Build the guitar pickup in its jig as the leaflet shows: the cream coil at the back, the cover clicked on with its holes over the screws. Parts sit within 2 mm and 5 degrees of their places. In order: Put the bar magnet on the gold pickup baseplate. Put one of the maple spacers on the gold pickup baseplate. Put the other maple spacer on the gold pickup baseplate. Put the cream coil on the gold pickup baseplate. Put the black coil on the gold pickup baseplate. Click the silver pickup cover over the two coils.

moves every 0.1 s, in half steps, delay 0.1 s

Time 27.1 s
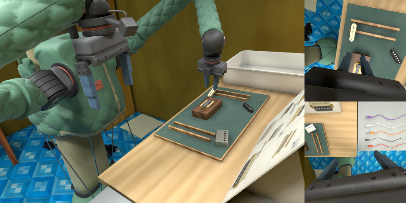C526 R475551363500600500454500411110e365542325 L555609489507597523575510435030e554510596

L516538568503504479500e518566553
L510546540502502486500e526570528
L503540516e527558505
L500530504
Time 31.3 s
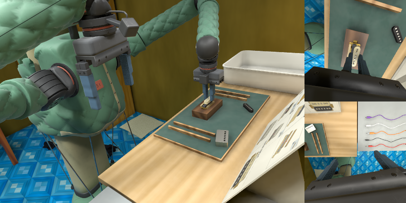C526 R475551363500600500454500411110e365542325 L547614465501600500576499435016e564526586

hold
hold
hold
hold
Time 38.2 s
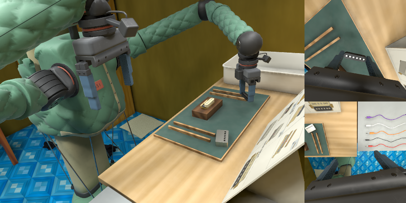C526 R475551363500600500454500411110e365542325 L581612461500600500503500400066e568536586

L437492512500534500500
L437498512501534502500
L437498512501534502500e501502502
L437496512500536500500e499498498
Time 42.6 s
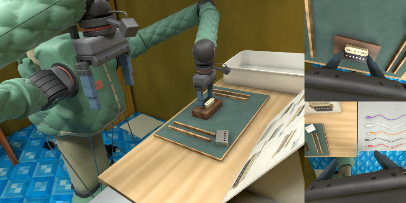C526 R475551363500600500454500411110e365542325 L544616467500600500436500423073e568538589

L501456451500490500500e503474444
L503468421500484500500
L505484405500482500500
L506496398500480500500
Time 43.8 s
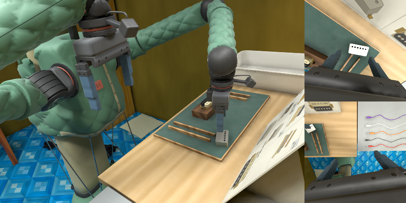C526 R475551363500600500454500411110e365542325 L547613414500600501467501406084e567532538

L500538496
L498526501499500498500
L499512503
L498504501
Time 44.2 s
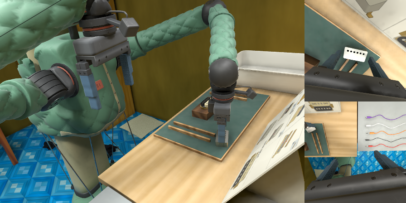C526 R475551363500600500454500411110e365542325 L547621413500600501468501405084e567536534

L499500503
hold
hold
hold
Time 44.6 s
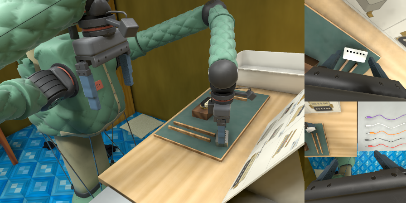C526 R475551363500600500454500411110e365542325 L547621413500600501468501405084e567537534

hold
L499504503
L499510503498500501500
L499512503
L499510503
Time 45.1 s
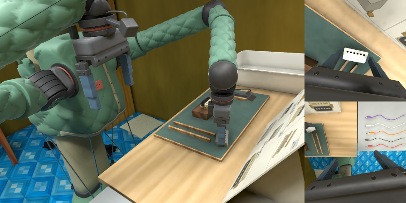C526 R475551363500600500454500411110e365542325 L547622413500600500468500405084e568538534

L499508503
L499506503
hold
L499500503
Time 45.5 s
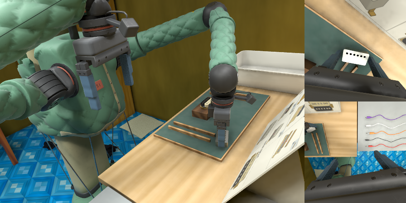C526 R475551363500600500454500411110e365542325 L547625413500600500468500405084e568539534

L499498503499500498460
L499498503499500498460
L499496503500500500460
L499498503500500500490
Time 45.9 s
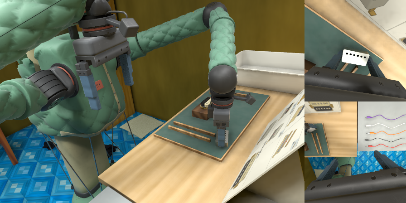C526 R475551363500600500454500411110e365542325 L547625413500600500468500405071e568539534

L499498503500500500490
L499498503500500500490
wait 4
L499476503
L500452504e495484498
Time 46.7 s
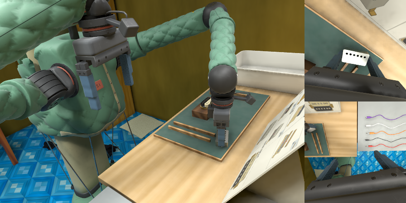C526 R475551363500600500454500411110e365542325 L547625413500600500468500405070e568539534

L499432516500502500500e494472511
L496430535500506500500e498474529
L498444567500512500500e505486559
L497472594500520500500e509496582
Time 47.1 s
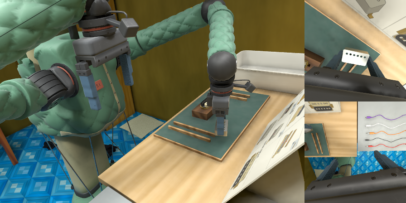C526 R475551363500600500454500411110e365542325 L547613416501600500467500406070e567533539

L498488609500522500500e511506594
L496494610501522502500e508510593
L495498613501522502500e506514599
L494500611501522502500e502514598
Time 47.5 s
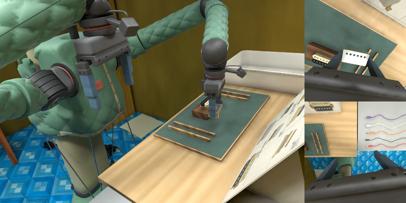C526 R475551363500600500454500411110e365542325 L547610440500600499451499413070e569532566

L495500608502522499500
L496502601502520499500
L496506572500514500500
L498510543501508502500
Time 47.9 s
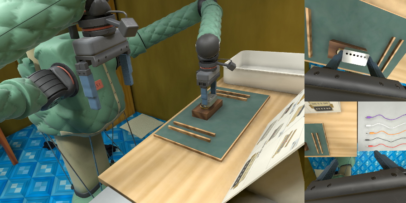C526 R475551363500600500454500411110e365542325 L546610460501600499439500421070e568534583

L498508521
L501504511500502500500
L499500507
hold
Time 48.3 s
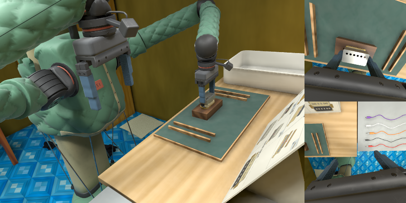C526 R475551363500600500454500411110e365542325 L546613466500600500436500423070e568537589

hold
hold
hold
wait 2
L501502502
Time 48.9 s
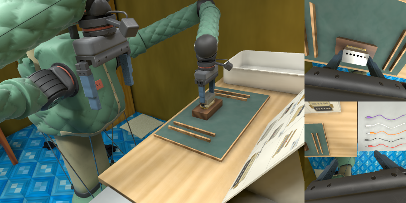C526 R475551363500600500454500411110e365542325 L546612466500600500436500423070e568537589

L500506500502502499500
L500510500
L498514501e503504488
L499514503
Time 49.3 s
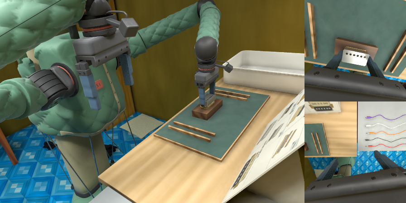C526 R475551363500600500454500411110e365542325 L546615466500600501435501424070e568537588

L499512503
L499508503
L499504503
hold
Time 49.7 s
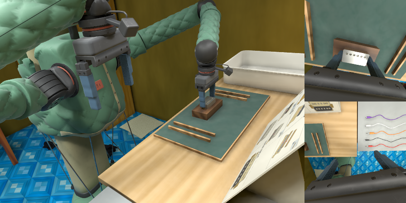C526 R475551363500600500454500411110e365542325 L546617466500600500435500424070e568538587

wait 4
L499502503
L499504503
L499510503
L499514503
L499518503
L499522503500500500500
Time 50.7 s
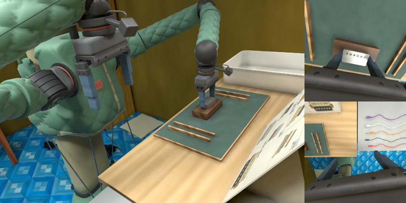C526 R475551363500600500454500411110e365542325 L546618466501600500435500424070e568538587

L501522502
hold
L499516503
L499510503
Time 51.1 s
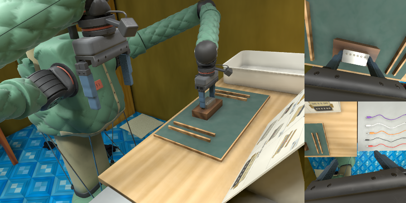C526 R475551363500600500454500411110e365542325 L546618466501600500435500424070e569539587

L499504503
L499496503
L499492503
L499490503
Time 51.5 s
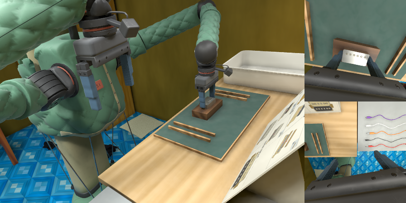C526 R476551363500600500454500411110e365542325 L546618466500600500435500424070e568539588

L499488503
hold
hold
hold
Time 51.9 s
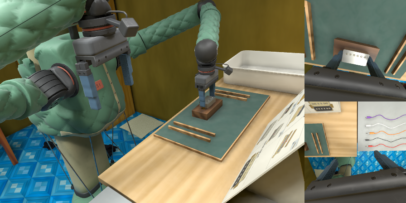C526 R475551363500600500454500411110e365542325 L546617466500600500435500424070e568538588

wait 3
L499500503
L499504503
L499504503
L501502502
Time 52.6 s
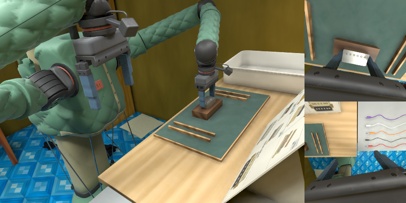C526 R475551363500600500454500411110e365542325 L546618466500600500435500424070e568539588

hold
L499498503500500500511
hold
hold
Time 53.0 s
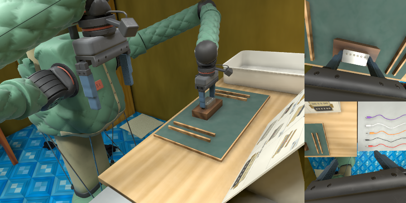C526 R475551363500600500454500411110e365542325 L546618466500600500435500424072e569539588

hold
L499494503500500500528
L499480503e499490494
L498460501e496482495
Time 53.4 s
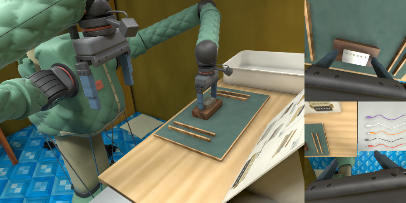C526 R475551363500600500454500411110e365542325 L546616466500600500435501424109e568538588

L496440502e494476501
L495428504e491476504
L492420510e488472508
L487422515e487472510
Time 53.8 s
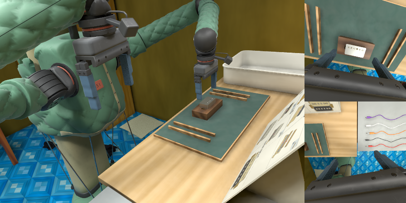C526 R475551363500600500454500411110e365542325 L545604466500600500435501424109e566533589

L482420517e487470510
L478424519e486470513
L479442516
L486458513
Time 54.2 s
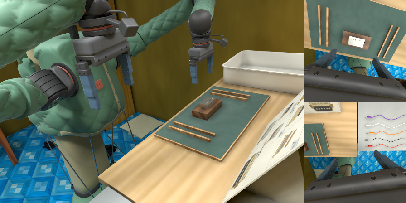C526 R475551363500600500454500411110e365542325 L541589469501600500435500424109e563526593

L493478508
hold
hold
hold
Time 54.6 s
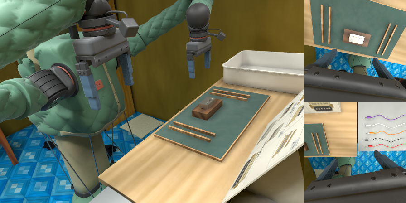C526 R475551363500600500454500411110e365542325 L540585470500600500435501424109e561524595

hold
hold
hold
hold
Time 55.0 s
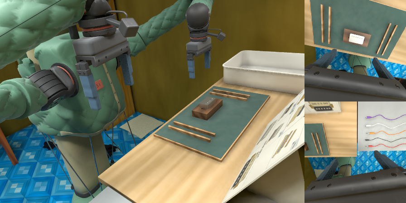C526 R475551363500600500454500411110e365542325 L540585470500600500435501424109e561524595

hold
hold
hold
hold
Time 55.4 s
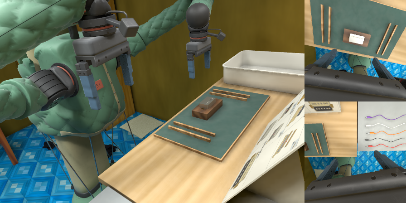C526 R475551363500600500454500411110e365542325 L540585470500600500435501424109e561524595

done
